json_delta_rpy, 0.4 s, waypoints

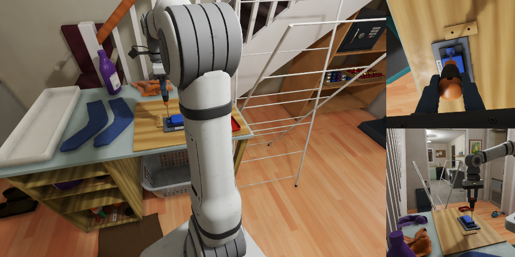R 552 -114 198, -1 -1 -100, 89 -45 0, 27. Camera -8 107 567, 60 -38 -70, -53 -85 0

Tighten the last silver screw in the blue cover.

{"arm": {"position": {"x": -0.2, "y": -0.1, "z": 4.9}, "rotation": {"roll": 0.6, "pitch": 0.2, "yaw": 16.0}, "grip": 0.16}}
